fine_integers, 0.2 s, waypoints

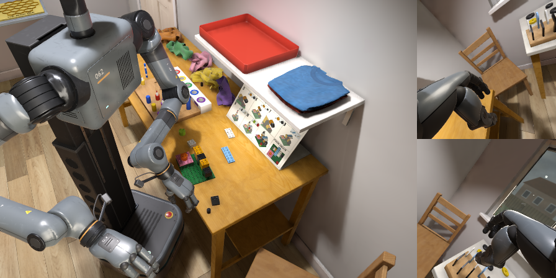R 419 -413 298, 47 -6 -88, 87 -15 47, 44, tips 17 16 124, 26 77 125, 6 77 125, -13 40 67. L 377 -127 129, 0 0 -100, -100 7 0, 44, tips 17 -16 123, 26 -77 124, 6 -77 124, -13 -40 66. Base. Camera 662 -617 1045, -24 65 -72, 93 36 1
41884,-41257,29782,20929,17736,4672,4442,1706,1593,12390,2627,7701,12500,560,7668,12498,-1312,4033,6657,37718,-12715,12858,21350,-22990,36,4412,1664,-1630,12331,2628,-7688,12448,560,-7695,12410,-1313,-4045,6617,0,0,0

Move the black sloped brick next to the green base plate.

41874,-41271,29765,20930,17737,4662,4480,1716,1600,12392,2661,7701,12499,560,7671,12494,-1324,4061,6604,37980,-12304,12803,21501,-22851,34,4404,1673,-1640,12333,2674,-7718,12448,560,-7688,12406,-1331,-4010,6579,0,0,0
